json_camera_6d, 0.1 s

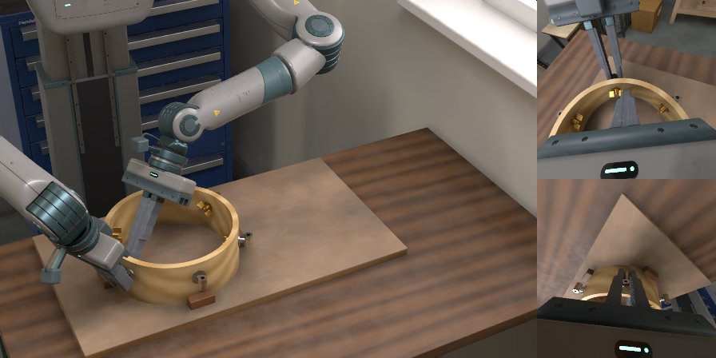R -265 182 1600, 24 51 83, -84 -32 44, 15. L -251 138 1647, -35 94 -1, -84 -31 45, 0. Camera 1152, 1 -82 -58
{"right": {"position": [-0.265, 0.182, 1.600], "rotation": [-0.489, 0.799, -0.348, -0.838, -0.320, 0.443], "gripper": 0.015}, "left": {"position": [-0.251, 0.138, 1.647], "rotation": [-0.420, -0.166, -0.892, -0.837, -0.311, 0.451], "gripper": 0.000}}

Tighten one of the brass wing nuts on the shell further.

{"right": {"position": [-0.265, 0.181, 1.600], "rotation": [-0.489, 0.800, -0.348, -0.837, -0.319, 0.444], "gripper": 0.000}, "left": {"position": [-0.241, 0.133, 1.657], "rotation": [-0.417, -0.161, -0.894, -0.837, -0.316, 0.447], "gripper": 0.000}}
